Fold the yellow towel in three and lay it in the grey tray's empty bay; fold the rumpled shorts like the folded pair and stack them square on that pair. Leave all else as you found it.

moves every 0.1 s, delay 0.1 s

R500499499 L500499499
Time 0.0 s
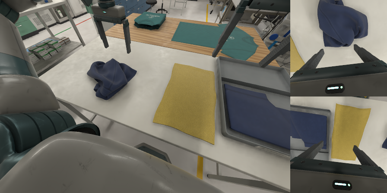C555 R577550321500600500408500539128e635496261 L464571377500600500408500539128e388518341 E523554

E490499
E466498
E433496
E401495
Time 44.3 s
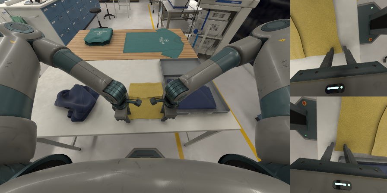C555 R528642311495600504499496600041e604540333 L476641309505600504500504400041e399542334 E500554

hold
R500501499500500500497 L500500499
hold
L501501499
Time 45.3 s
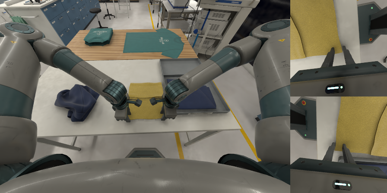C555 R528642311495600505499495600034e604540334 L476642309505600504500504400035e399542334 E500554

R500501499500500500497
hold
L500501499
hold
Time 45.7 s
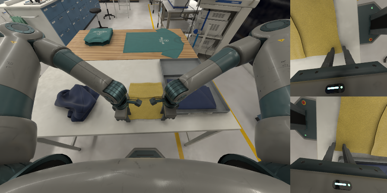C555 R528642311495600505499495600033e604540334 L476642309505600504500504400035e399542334 E500554

hold
hold
R500501498499501501503
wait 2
R500502499499500500497
hold
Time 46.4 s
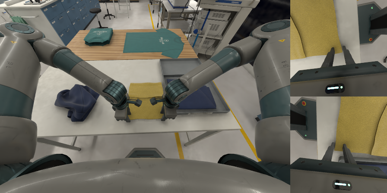C555 R528642311495600504500496600034e604541333 L476642309505600504500504400035e399542334 E500554

R500501499
L500502499
hold
R500501499500500500500 L500501499
R500501499500500500503
hold
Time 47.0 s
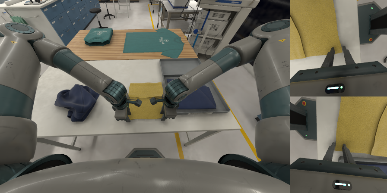C555 R528642311495600504499496600033e604541334 L476642309505600504500504400035e399543334 E500554

R500502499500500500497
hold
R500501498
hold
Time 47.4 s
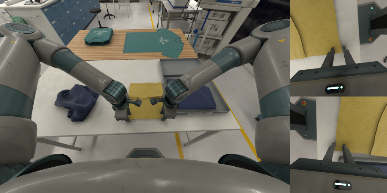C555 R528642311495600505499495600033e604541334 L476642309505600504500504400035e399543334 E500554

hold
hold
R500502498499500500503
hold
R500501499499500500497
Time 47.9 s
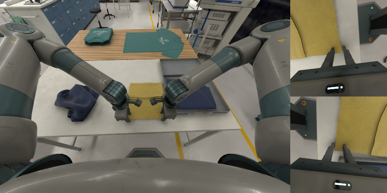C555 R528642311495600505499495600036e604541334 L476642309505600504500504400035e399542334 E500554

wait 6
R500502499
hold
R500502499500500500503
R500501499
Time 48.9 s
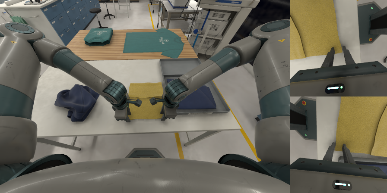C555 R528642311495600504499496600033e604541334 L476642309505600504500504400035e399543334 E500554

R500501499500500500497
hold
hold
R500502498499500500495 L500501499500500500490
